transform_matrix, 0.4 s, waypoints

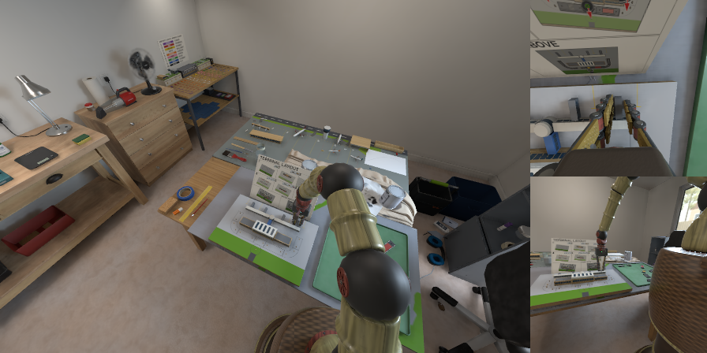R 630 76 55, 0 0 -100, -33 -94 0, 22. Base. Camera 59 202 1048, 67 8 -74, 12 -99 0
matrix: 0.943 -0.332 -0.004 0.630 -0.332 -0.943 -0.001 0.076 -0.003 0.002 -1.000 0.055; gripper: 0.022
base: 0.000 0.000 0.000

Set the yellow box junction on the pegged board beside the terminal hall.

matrix: 0.952 -0.307 -0.001 0.620 -0.307 -0.952 0.002 0.055 -0.001 -0.002 -1.000 0.087; gripper: 0.062
